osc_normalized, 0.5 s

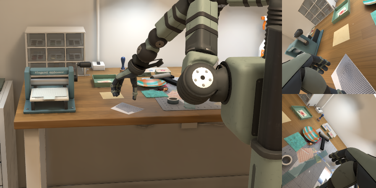R 509 79 222, 0 0 -100, 100 0 0, 81, tips 13 -10 103, 18 89 104, 3 90 105, -11 90 102. L 494 352 55, 1 0 -100, -73 -69 -1, 64, tips 13 -4 105, 18 -83 106, 4 -77 105, -10 -77 102. Camera -1148 596 546, 94 -17 -28, -17 -98 2

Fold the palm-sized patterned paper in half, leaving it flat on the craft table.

[0.000, -0.001, 0.000, 0.000, 0.000, 0.000, -1.00, 0.000, 0.000, 0.000, 0.000, 0.000, 0.000, 0.000, 0.000, 0.000, 0.000, 0.000, 0.000, 0.029, -0.014, -0.032, -0.003, 0.004, 0.032, -0.37, 0.000, -0.017, 0.000, -0.003, 0.034, 0.001, 0.000, 0.013, 0.000, 0.000, 0.000, 0.000]
